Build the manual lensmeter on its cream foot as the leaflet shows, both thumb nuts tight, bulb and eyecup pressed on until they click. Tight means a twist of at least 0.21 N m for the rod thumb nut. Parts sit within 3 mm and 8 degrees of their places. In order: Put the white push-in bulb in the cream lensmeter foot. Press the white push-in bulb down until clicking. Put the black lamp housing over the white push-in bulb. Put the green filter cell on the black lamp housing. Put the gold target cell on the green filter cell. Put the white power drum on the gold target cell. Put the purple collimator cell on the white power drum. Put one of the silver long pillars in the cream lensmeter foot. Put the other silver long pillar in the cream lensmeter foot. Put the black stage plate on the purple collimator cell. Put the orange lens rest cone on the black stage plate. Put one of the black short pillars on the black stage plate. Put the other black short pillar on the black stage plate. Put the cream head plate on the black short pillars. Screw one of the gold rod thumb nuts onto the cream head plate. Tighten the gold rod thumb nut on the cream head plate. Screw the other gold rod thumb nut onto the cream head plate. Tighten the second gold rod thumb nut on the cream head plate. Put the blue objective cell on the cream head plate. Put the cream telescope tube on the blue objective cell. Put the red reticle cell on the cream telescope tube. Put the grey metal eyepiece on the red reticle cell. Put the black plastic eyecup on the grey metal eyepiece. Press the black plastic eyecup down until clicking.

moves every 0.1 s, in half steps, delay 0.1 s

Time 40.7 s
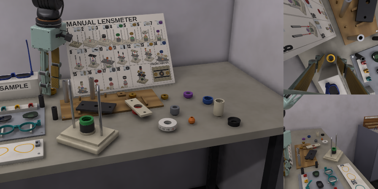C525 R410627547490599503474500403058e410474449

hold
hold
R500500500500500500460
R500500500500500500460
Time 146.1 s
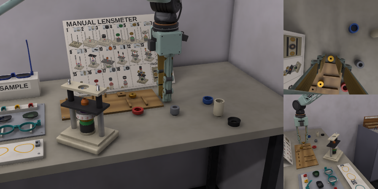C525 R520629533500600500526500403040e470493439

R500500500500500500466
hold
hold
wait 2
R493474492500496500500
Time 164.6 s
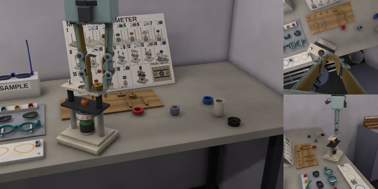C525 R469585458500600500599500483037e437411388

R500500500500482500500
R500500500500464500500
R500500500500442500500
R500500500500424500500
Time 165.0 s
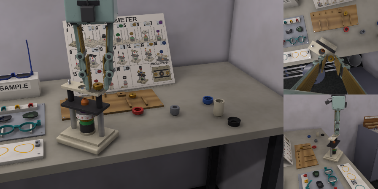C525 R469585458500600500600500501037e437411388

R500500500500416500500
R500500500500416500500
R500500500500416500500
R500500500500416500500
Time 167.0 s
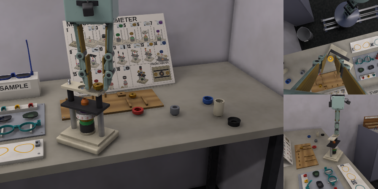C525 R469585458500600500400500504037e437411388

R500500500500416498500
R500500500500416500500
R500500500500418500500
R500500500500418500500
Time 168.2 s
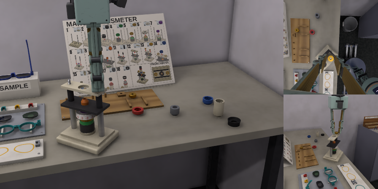C525 R469585458500600500523500403037e437411388

R500500500500464500500
hold
R500500500500498500500
hold
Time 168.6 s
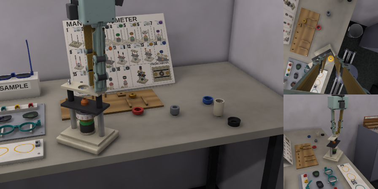C525 R469585458500600500544500410037e437411388

R500500500500500500500
hold
hold
R500500500500500500464
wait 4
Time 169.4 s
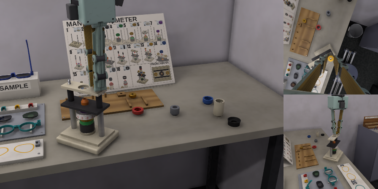C525 R469585458500600500544500410027e437411388

hold
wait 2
R500502500500516500500
R500502500500536500500
R500502500500558500500
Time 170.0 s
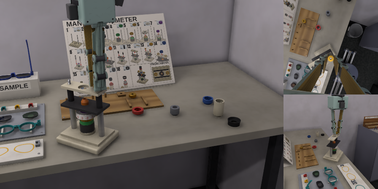C525 R469585458500600500540500409027e437411388

R500502500500576500500
R500502500500584500500
R500502500500584500500
R500502500500584500500
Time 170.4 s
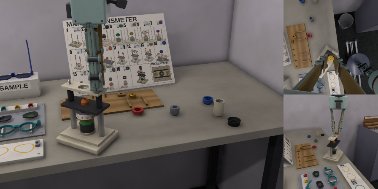C525 R469585458500600500491500400027e437411388

R500502500500584500500
R500502500500584500500
R500502500500584500500
R500502500500584500500
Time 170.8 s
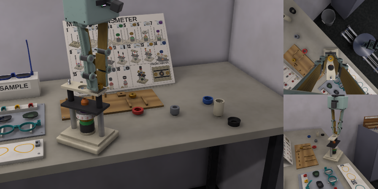C525 R469585458500600500435500424027e437411388

R500502498500584500500
R500502498500584500500
R500502498500584500500
R500502498500584500500
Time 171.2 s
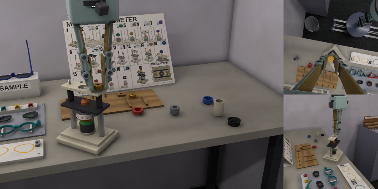C525 R470585458500600500403500476027e437411388

R500502498500584500500
R498502498500584500500
R498500498500584500500
R498500498500584500500
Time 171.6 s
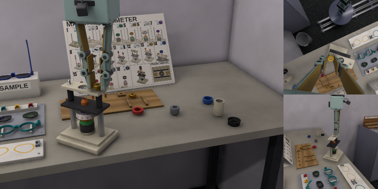C525 R470585458500600500407500537027e437411388

R498500498500584500500
R498500498500584500500
R498500498500584500500
R498500498500584502500
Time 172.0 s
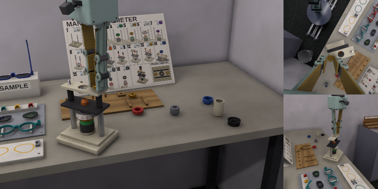C525 R470585458501600500446500584027e437411388

R498500500500584502500
R498500500500584502500
R498500500500584500500
R498500500500584500500
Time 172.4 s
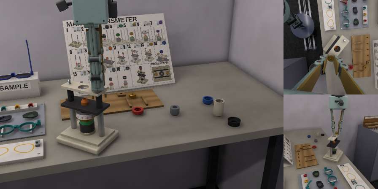C525 R470585458500600500505500600027e437411388

R498500500500584500500
R498500500500584502500
R498500500502584500500
R498500500502584500500
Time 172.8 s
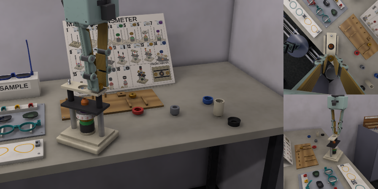C525 R470585458500600500562500579027e437411388

R498500502500584500500
R498500502500584500500
R498500502502582500500
R498500502502574500500
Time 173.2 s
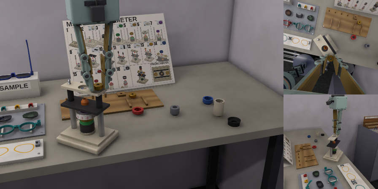C525 R470585458500600499596500528027e437411388

R498500502502558500500
R498500502500536500500
hold
hold
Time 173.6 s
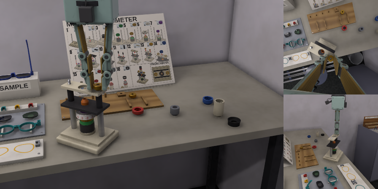C525 R470585458500600500599500486027e437411388

hold
R500500502500500500510
hold
hold
hold
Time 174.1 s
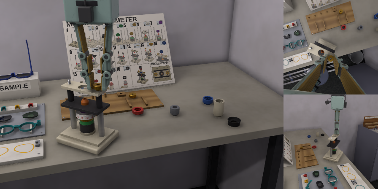C525 R470585458500600500599500484030e437411388

hold
hold
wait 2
R500500500500484500500
R498500500500464500500
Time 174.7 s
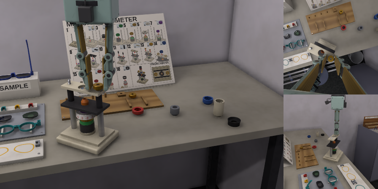C525 R470585458500600500599500485037e437411388

R498500500500442500500
R500500500500426500500
R500500500500416500500
R500500500500416500500
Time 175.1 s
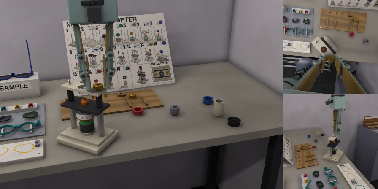C525 R469585458500600500595500530037e437411388

R500500500500416500500
R500500500500416500500
R500500500500416500500
R500500500500416500500
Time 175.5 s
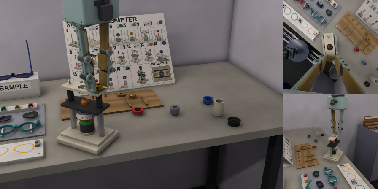C525 R469585458500600500560500580037e437411388

R500500500500416500500
R500500500500416502500
R500500500500416500500
R502500500500418500500
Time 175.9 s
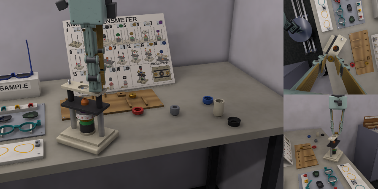C525 R469585458500600500502500600037e437411388

R500500500500418500500
R500500500500416500500
R500502500500416500500
R500500500500416500500
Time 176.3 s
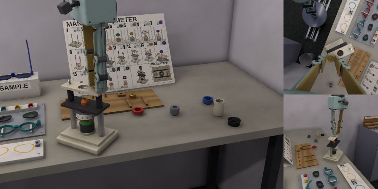C525 R469585458500600500444500583037e437411388

R500500500500416500500
R500500500500416500500
R500500500500416500500
R500500500500416500500
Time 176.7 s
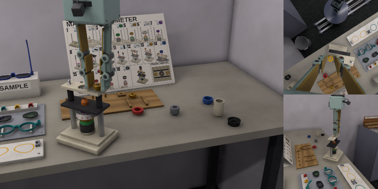C525 R469585458500600500406500535037e437411388

R500500500500416500500
R500500500500418498500
R500500500500418498500
R500500500500416500500
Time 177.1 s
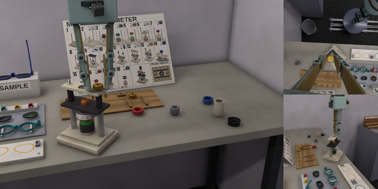C525 R469585458500600500403500475037e437411388

R500500500500416500500
R500500500500416500500
R500500500500416500500
R500500500500416500500
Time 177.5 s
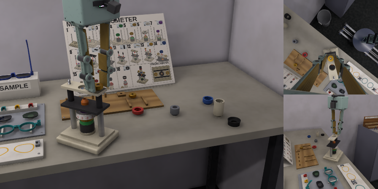C525 R469585458500600500436500423037e437411388

R500500500500416500500
R500500500500416500500
R500500500500418500500
R500500500500418500500
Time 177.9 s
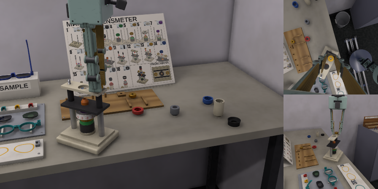C525 R469585458500600500493500400037e437411388

R500500500500426500500
R500500500500442500500
R500500500500464500500
hold
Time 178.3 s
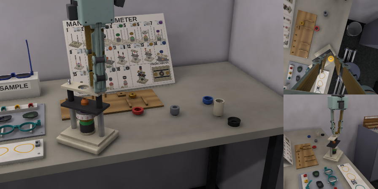C525 R469585458500600500540500408037e437411388

R500500500500498500500
hold
hold
R500500500500500500463
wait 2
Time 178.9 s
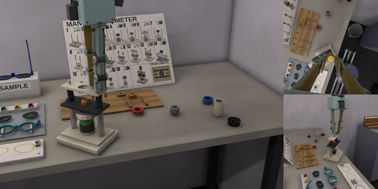C525 R469585458500600500543500410037e437411388

hold
hold
hold
hold
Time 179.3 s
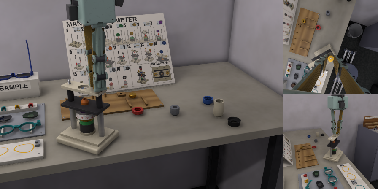C525 R469585458500600500543500410027e437411388

hold
R500500502500516500500
R500502502500536500500
R500502500500558500500
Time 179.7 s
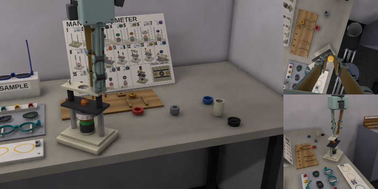C525 R469585458500600500536500407027e437411388

R500502500500574500500
R500502500500584500500
R500502500500586500500
R500502500500584500500
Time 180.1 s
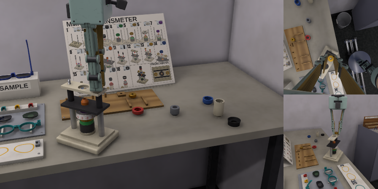C525 R469585458500600500483500402027e437411388

R500502500500584500500
R500502500500584500500
R500502500500584500500
R500502500500584500500
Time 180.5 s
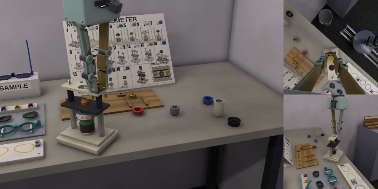C525 R469585458500600500429500430027e437411388

R500502500500584500500
R500500500500584500500
R500500498500584500500
R500500498500584500500
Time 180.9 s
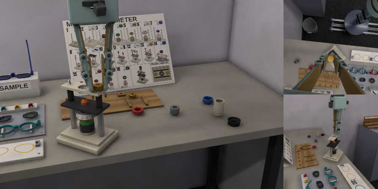C525 R470585458500600500401500484027e437411388

R498500498500582500500
R498500498500584500500
R498500498500584500500
R498500498500584500500
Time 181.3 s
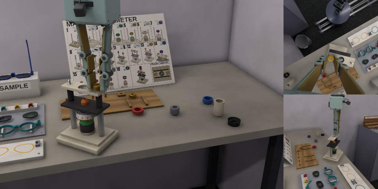C525 R470585458500600500410500545027e437411388

R498500500500584500500
R498500500500584500500
R498500500500584500500
R498500500500584500500
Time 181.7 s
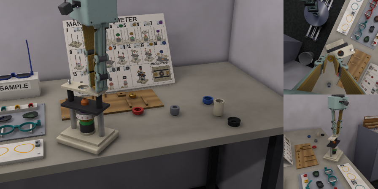C525 R470585458500600500453500588027e437411388

R498500500500582500500
R498500500500584502500
R498500500500584502500
R498500500500584502500
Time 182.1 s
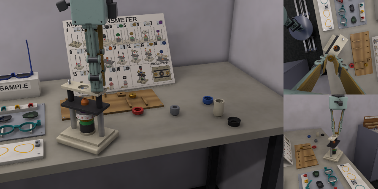C525 R470585458500600500513500599027e437411388

R498500500500584500500
R498500500500584500500
R498500502500584500500
R498500502500582500500
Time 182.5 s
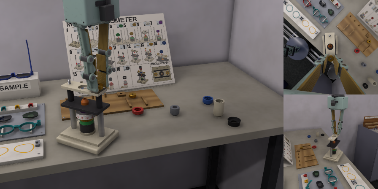C525 R470585458500600500568500574027e437411388

R498500502500582500500
R498500502502584500500
R498500502502584500500
R498500502502574500500
